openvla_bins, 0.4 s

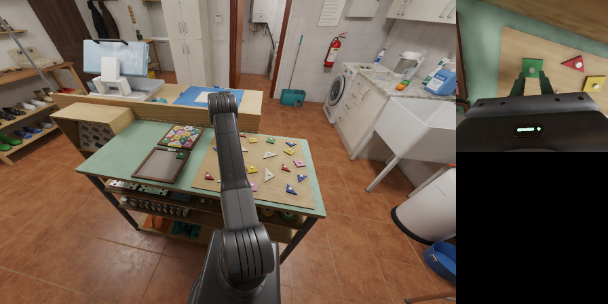R -16 -136 1051, 0 74 67, 99 -10 12, 29. Base. Head 11 42. Camera 666, 0 -74 -67

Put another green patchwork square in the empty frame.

128 133 133 128 128 128 66 128 128 128 128 128
